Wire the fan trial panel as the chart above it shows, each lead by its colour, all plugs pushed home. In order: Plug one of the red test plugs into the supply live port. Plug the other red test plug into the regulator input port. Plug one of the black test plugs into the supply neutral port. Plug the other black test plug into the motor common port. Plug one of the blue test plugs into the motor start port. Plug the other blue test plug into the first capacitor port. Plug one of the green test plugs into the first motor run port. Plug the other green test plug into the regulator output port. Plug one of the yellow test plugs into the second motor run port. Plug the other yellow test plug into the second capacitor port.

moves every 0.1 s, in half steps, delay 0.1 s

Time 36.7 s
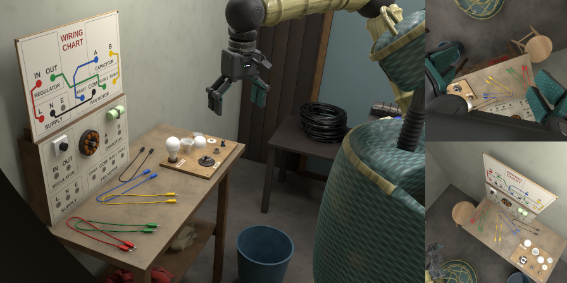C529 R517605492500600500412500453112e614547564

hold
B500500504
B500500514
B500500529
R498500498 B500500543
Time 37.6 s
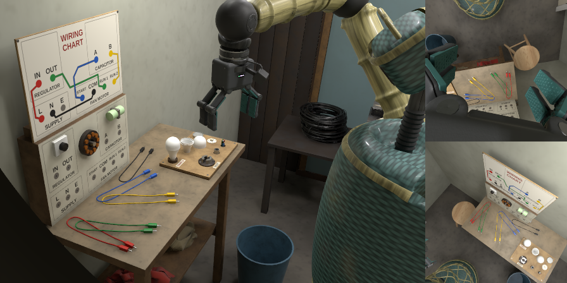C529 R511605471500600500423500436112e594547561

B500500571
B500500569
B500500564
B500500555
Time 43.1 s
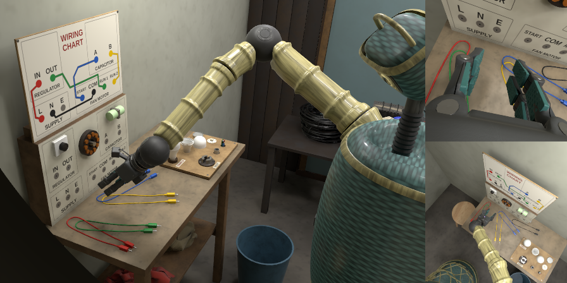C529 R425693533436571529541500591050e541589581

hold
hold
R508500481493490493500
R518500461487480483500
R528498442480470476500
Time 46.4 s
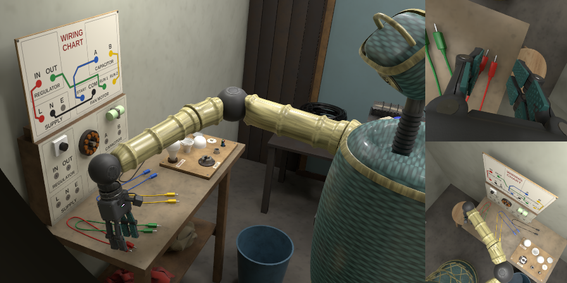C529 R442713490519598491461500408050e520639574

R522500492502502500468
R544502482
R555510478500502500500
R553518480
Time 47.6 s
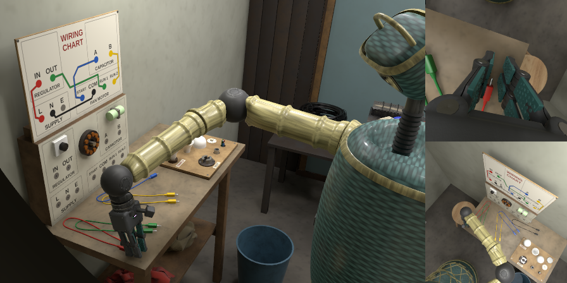C529 R449719488519598492460500408018e522641576

R471498513
R480500510
R489500506
hold
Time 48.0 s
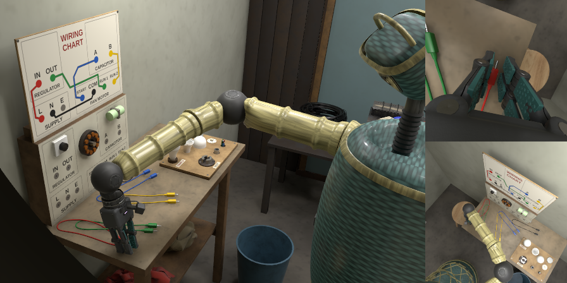C529 R443719491520598492460500408018e520642574

hold
R500500498500502502493
hold
R500500500500500500500
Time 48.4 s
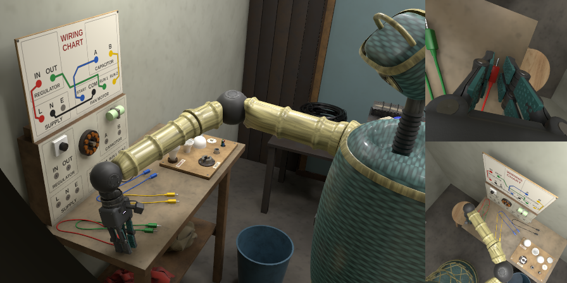C529 R442719491519598491460500408018e520642574

hold
hold
hold
R497480504500512500500
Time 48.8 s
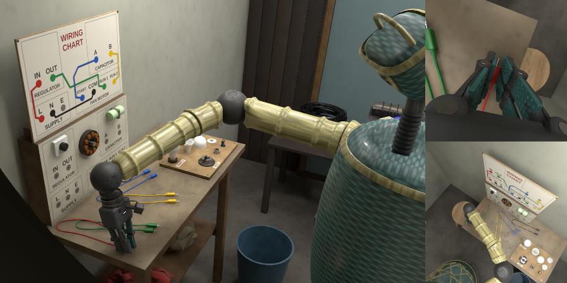C529 R442719491519598491460500408012e520642574

R492464511500528500500
R484466527500546500500
R479480543500560500500
R477488555500568500500
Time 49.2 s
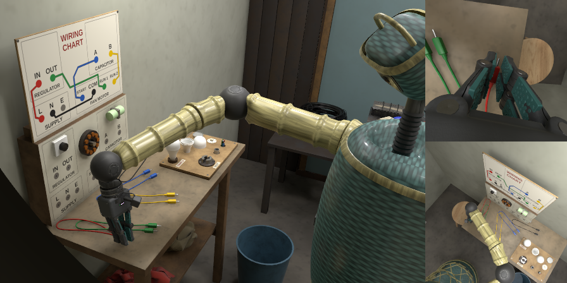C529 R440713495516598487437500422012e522639577

R477492557500568500500
R474494558500566500500
R472498558500566500500
R472500560500568500500
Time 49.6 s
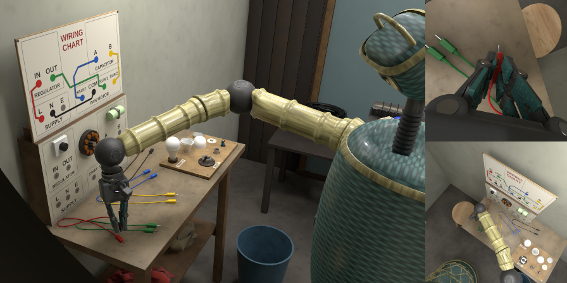C529 R434712508508598481407500463012e527637584

R473502562500568502500
R473504562502566502500
R473508562502566500500
R475514554500562500500
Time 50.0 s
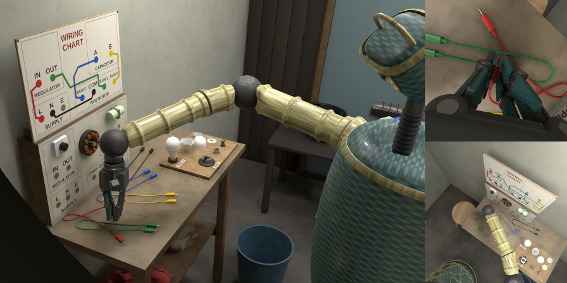C529 R428713521497598480401500514012e532635591

R479520547500558500500
R486526530500544500500
R494528511497528504500
R499518504479514514500
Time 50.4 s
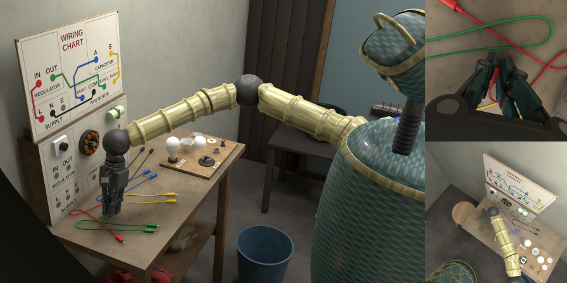C529 R424718530490598481413501550012e535634593

R503500505460504525500
R508494510446500534500
R507496507439498539500
R507498507444498536500e586622560
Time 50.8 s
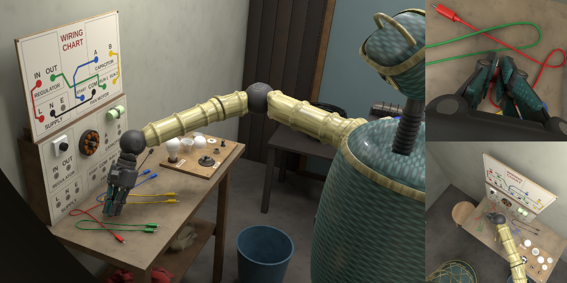C529 R425718531470583454416500554012e546646606

R506498509449500533500e574620539
R506500509453500530500
R506506509456500528500
R504510509460500525500
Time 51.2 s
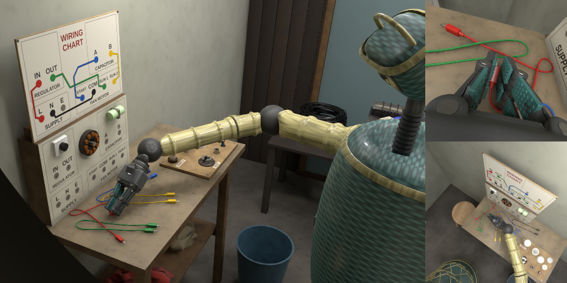C529 R426718533455553428415500553012e563672615

R503508505477500516500
R502508500493500507507
hold
hold
